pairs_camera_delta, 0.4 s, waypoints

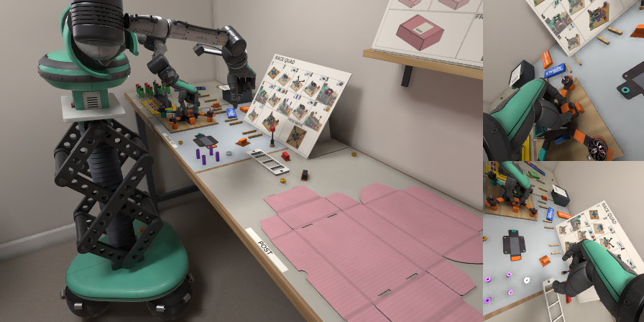R -12 -191 1017, 2 88 47, 22 -46 86, 32, tips 15 14 124, 15 79 126, 6 43 74, -10 40 66, -22 39 60. L -211 -207 1316, 1 88 47, -88 23 -42, 7, tips 16 -31 124, 16 -60 126, 6 -45 63, -10 -43 56, -22 -41 51. Base. Camera 494, -1 -88 -47

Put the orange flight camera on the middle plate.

R: position x=+0 y=+0 z=+0 grip=+1 thumb thumb_x=+0 thumb_y=+0 thumb_z=+0 index index_x=+0 index_y=+0 index_z=+0 middle middle_x=+0 middle_y=+0 middle_z=+0 ring ring_x=+0 ring_y=+0 ring_z=+0 little little_x=+1 little_y=+0 little_z=+0 | L: position x=+0 y=-3 z=-2 grip=-7 thumb thumb_x=+1 thumb_y=-10 thumb_z=-3 index index_x=+2 index_y=+10 index_z=-3 middle middle_x=+0 middle_y=+0 middle_z=+0 ring ring_x=+0 ring_y=+0 ring_z=-1 little little_x=+1 little_y=+1 little_z=+1 | base forward=+0 left=+0 turn_left=+0.0
